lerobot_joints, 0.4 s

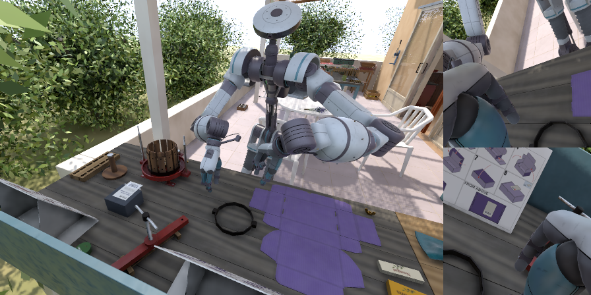R joints 54 10 -51 101 19 -85 42, 672 153 164, -2 10 -99, 96 28 1, 23, tips 22 28 153, 22 88 155, 8 54 93. L joints 64 61 -45 97 112 -93 -98, 605 337 278, 20 -15 -97, 57 82 -1, 23, tips 21 -28 153, 22 -88 155, 9 -54 93. Torso joints 542. Base. Camera 1170 630 743, -65 -57 -49, -67 74 4
{"right_j1.pos": 53.6, "right_j2.pos": 10.0, "right_j3.pos": -50.7, "right_j4.pos": 101.1, "right_j5.pos": 19.5, "right_j6.pos": -85.1, "right_j7.pos": 42.3, "right_grip.pos": 19, "right_thumb_x.pos": 21.9, "right_thumb_y.pos": 28.0, "right_thumb_z.pos": 153.2, "right_index_x.pos": 22.4, "right_index_y.pos": 88.2, "right_index_z.pos": 154.7, "right_middle_x.pos": 8.4, "right_middle_y.pos": 54.3, "right_middle_z.pos": 92.7, "left_j1.pos": 64.3, "left_j2.pos": 61.0, "left_j3.pos": -44.6, "left_j4.pos": 96.9, "left_j5.pos": 112.3, "left_j6.pos": -92.8, "left_j7.pos": -97.5, "left_grip.pos": 20, "left_thumb_x.pos": 21.2, "left_thumb_y.pos": -27.6, "left_thumb_z.pos": 153.3, "left_index_x.pos": 22.1, "left_index_y.pos": -88.5, "left_index_z.pos": 154.9, "left_middle_x.pos": 8.6, "left_middle_y.pos": -54.1, "left_middle_z.pos": 92.9, "t1.pos": 541.6, "forward.pos": 0.0, "left.pos": 0.0, "turn_left.pos": 0.0}

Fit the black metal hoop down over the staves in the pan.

{"right_j1.pos": 51.2, "right_j2.pos": 10.3, "right_j3.pos": -53.2, "right_j4.pos": 95.8, "right_j5.pos": 20.0, "right_j6.pos": -76.7, "right_j7.pos": 37.4, "right_grip.pos": 19, "right_thumb_x.pos": 21.7, "right_thumb_y.pos": 28.1, "right_thumb_z.pos": 153.2, "right_index_x.pos": 22.3, "right_index_y.pos": 88.8, "right_index_z.pos": 154.7, "right_middle_x.pos": 8.4, "right_middle_y.pos": 54.2, "right_middle_z.pos": 92.7, "left_j1.pos": 63.4, "left_j2.pos": 57.7, "left_j3.pos": -46.8, "left_j4.pos": 91.9, "left_j5.pos": 110.7, "left_j6.pos": -101.2, "left_j7.pos": -115.7, "left_grip.pos": 20, "left_thumb_x.pos": 21.3, "left_thumb_y.pos": -27.2, "left_thumb_z.pos": 153.2, "left_index_x.pos": 22.5, "left_index_y.pos": -88.0, "left_index_z.pos": 154.3, "left_middle_x.pos": 8.6, "left_middle_y.pos": -54.2, "left_middle_z.pos": 92.7, "t1.pos": 541.7, "forward.pos": -0.1, "left.pos": 0.1, "turn_left.pos": 0.0}
